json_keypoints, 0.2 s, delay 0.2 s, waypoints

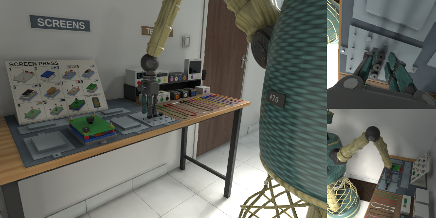R 448 -580 41, 0 0 -100, 58 -81 0, 30. Base. Camera 487 412 349, -10 -95 -29, -99 10 3
{"arm": {"points": [448.2, -579.5, 160.6, 433.8, -559.3, 40.6, 462.8, -599.8, 40.7]}, "base": [0.0, 0.0, 0.000]}

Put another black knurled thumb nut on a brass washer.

{"arm": {"points": [447.7, -578.9, 142.7, 433.4, -558.7, 22.7, 462.4, -599.1, 22.7]}, "base": [0.8, 0.0, 0.001]}
